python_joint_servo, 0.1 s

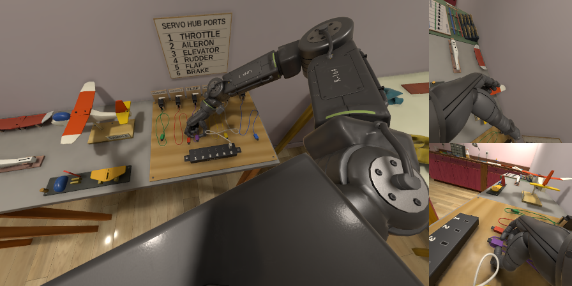R joints 98 43 -129 100 -29 37 131, 415 -95 -2, -47 18 -87, 35 94 0, 7, tips 14 26 90, 15 55 91, 5 37 62, -8 34 55, -18 33 50. L joints -12 106 43 141 -111 60 -12, 460 212 361, 68 -69 -25, -56 -71 43, 81, tips 13 10 103, 18 -89 104, 3 -89 105, -11 -90 102, -24 -88 86. Torso joints 703. Base. Head -26 60. Camera 112 -27 490, 44 -21 -87, -43 -90 0
right.servo_j([1.703, 0.747, -2.256, 1.746, -0.503, 0.654, 2.284])
right.gripper.move(0.007)
right.move_thumb(0.014, 0.026, 0.090)
right.move_index(0.015, 0.055, 0.091)
right.move_middle(0.005, 0.037, 0.062)
right.move_ring(-0.008, 0.034, 0.055)
right.move_little(-0.018, 0.033, 0.050)
left.servo_j([-0.213, 1.856, 0.743, 2.453, -1.932, 1.041, -0.216])
left.gripper.move(0.081)
left.move_thumb(0.013, 0.010, 0.103)
left.move_index(0.018, -0.089, 0.104)
left.move_middle(0.003, -0.089, 0.105)
left.move_ring(-0.011, -0.090, 0.102)
left.move_little(-0.024, -0.088, 0.086)
torso.move(0.703)
base.move(0.000, 0.000, 0.000)
head.move(-0.446, 1.053)

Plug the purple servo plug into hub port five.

right.servo_j([1.699, 0.747, -2.259, 1.744, -0.504, 0.654, 2.283])
right.move_index(0.014, 0.056, 0.091)
right.move_little(-0.017, 0.033, 0.049)
left.servo_j([-0.214, 1.859, 0.743, 2.451, -1.931, 1.040, -0.216])
head.move(-0.445, 1.051)
